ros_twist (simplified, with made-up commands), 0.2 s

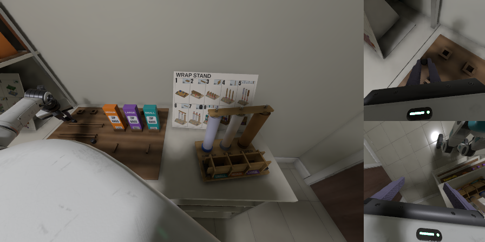R 340 -390 311, 0 0 -100, 0 100 0, 128. L 189 903 29, 11 55 -83, 98 -21 0, 21. Base. Head 34 45. Camera 138 46 525, 59 39 -71, 56 -83 0

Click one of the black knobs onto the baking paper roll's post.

right_twist: {linear: {x: 0.000, y: 0.000, z: 0.000}, angular: {x: 0.00, y: 0.00, z: 0.00}}
right_gripper: {position: 0.128}
left_twist: {linear: {x: 0.008, y: -0.014, z: 0.113}, angular: {x: 0.01, y: 0.00, z: -0.02}}
left_gripper: {position: 0.000}
cmd_vel: {linear: {x: 0.000, y: 0.000}, angular: {z: 0.00}}
head: {pan: 0.00, tilt: 0.00}
